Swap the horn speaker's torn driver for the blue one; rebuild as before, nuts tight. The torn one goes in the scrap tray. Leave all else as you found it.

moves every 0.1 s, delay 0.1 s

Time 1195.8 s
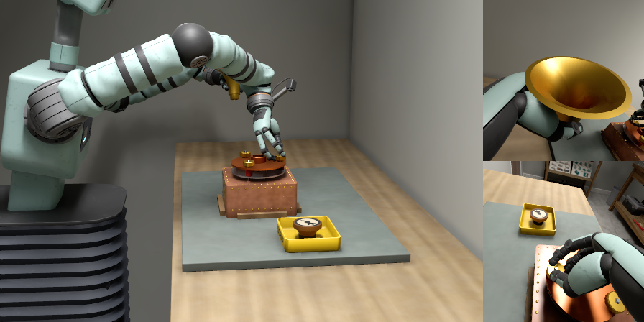C515 R520596642545588489455512411006t517535601i528551604m504555604e473531611 L493572744509531405400500490027t513481605i520442605m505440605e397585791

hold
hold
R499501493t502529481i490484493m500481491
R499499493t501523487i490488495m500484493
R499498493t499517492i491491496m500488495
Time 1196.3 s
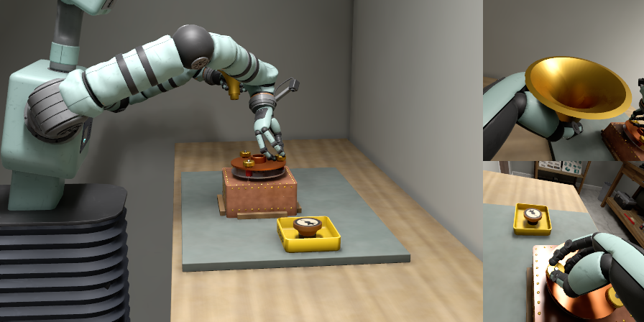C515 R520596642545589487452511413006t517535601i527551605m504555604e473531611 L493572744509531405400500490027t513481605i520442605m505440605e397585791

R499496493t499510496i492495498m501492497
R498496494t499504499i494497499m503495499
R497495495t499503499i495498499m503496499
R497495495t499499500i497500499m503498499
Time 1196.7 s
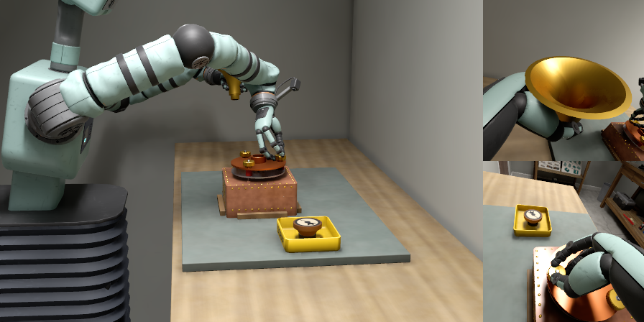C515 R521595641544589486451511414010t513532602i523552605m502557606e472530611 L493572744509531405400500490027t513481605i520442605m505440605e397585791

Rt500492501i499506500m502502498
Rt500487501i499510501m502506499
Rt500486502i499511502
Ri499507501m502504500
